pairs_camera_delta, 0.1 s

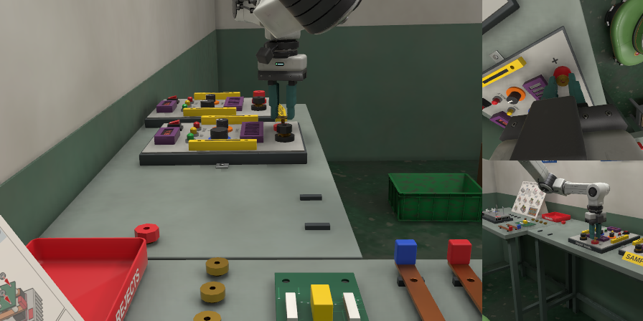R 90 -103 1133, 3 95 30, 95 6 -29, 25. Base. Camera 310, -3 -95 -30

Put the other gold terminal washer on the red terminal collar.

position x=+0 y=+8 z=+3 grip=-5 | base forward=+0 left=+0 turn_left=+0.0
